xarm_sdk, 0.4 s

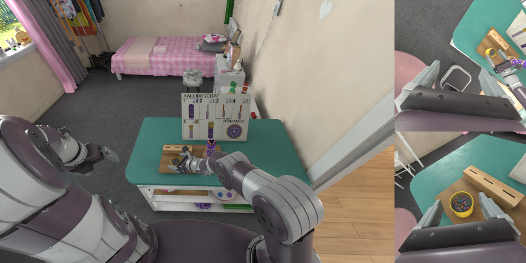R 473 162 800, 42 71 -56, 86 -51 1, 85. L 280 371 1059, 31 -1 -95, 47 -87 16, 94. Base. Camera 20 8 1554, 67 6 -74, 9 -100 0
right.set_servo_cartesian([473.1, 162.3, 800.2, 179.4, -55.6, 60.0])
right.set_gripper_position(769)
left.set_servo_cartesian([280.0, 370.7, 1059.5, 170.5, -15.1, 31.1])
left.set_gripper_position(850)
base.move(0.0, 0.0, 0.0)

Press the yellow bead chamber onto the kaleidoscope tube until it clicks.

right.set_servo_cartesian([481.9, 173.8, 776.1, 179.4, -55.7, 59.9])
left.set_servo_cartesian([280.2, 370.8, 1059.3, 170.5, -15.1, 31.1])
